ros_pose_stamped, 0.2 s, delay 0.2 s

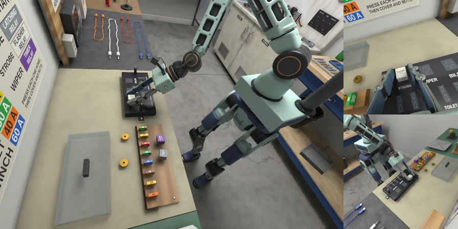R 588 -172 938, 75 -13 -65, -17 -99 0, 41. Base. Camera 722 289 1445, -40 -50 -77, -90 38 21
pose: {position: {x: 0.5879, y: -0.1716, z: 0.9383}, orientation: {x: 0.904, y: -0.076, z: 0.420, w: 0.036}}
gripper: {position: 0.0407}
base: {forward: 0.0000, left: 0.0000, turn_left: 0.000}

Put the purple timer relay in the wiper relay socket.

pose: {position: {x: 0.5705, y: -0.1483, z: 0.9849}, orientation: {x: 0.905, y: -0.078, z: 0.417, w: 0.032}}
gripper: {position: 0.0436}
base: {forward: -0.0001, left: 0.0001, turn_left: 0.000}
